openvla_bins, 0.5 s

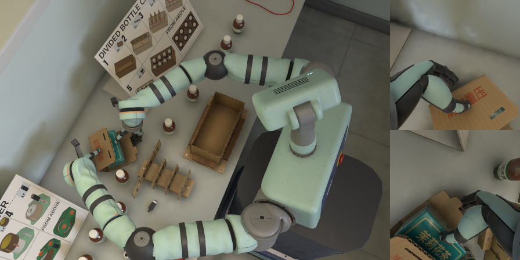R -242 41 1365, -63 60 49, 65 5 76, 48, tips 13 9 104, 18 70 105, 4 70 105. L -340 80 1329, 37 -40 84, 75 -41 -53, 45, tips 13 -11 104, 17 -68 105, 3 -69 105. Base. Camera 1326, 0 -35 -94

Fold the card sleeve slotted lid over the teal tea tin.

128 128 128 128 128 128 105 128 128 128 128 128 128 128 128 128 151 118 124 122 114 134 144 128 128 128 128 128 128 128 128 128 128 128 128
